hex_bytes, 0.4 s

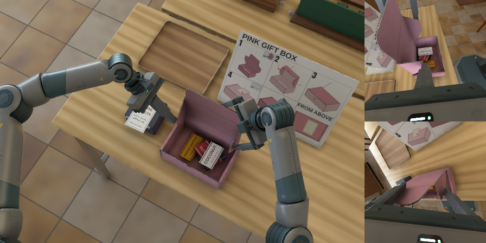R 115 1276 529, -44 87 24, 42 43 -80, 128. L -67 1302 572, 56 77 -31, -48 0 -88, 0. Base. Camera 1486, -2 92 40, 100 3 0

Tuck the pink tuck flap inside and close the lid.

7D98057F98128277860007FD7D58027D67FC829FFF800800800
